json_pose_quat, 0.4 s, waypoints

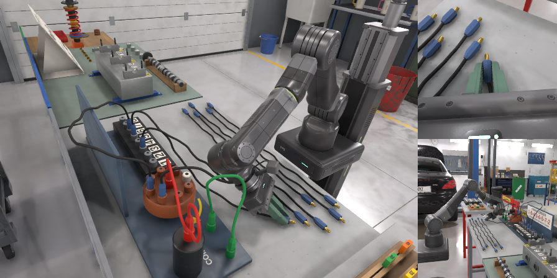R 563 284 16, -47 61 -64, 80 61 0, 14. Base. Camera 1021 575 590, -47 -68 -57, -84 53 6
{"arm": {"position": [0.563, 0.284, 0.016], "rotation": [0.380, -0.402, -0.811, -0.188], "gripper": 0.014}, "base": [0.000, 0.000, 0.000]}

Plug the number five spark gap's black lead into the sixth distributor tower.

{"arm": {"position": [0.577, 0.256, 0.108], "rotation": [0.242, -0.319, -0.912, -0.088], "gripper": 0.000}}
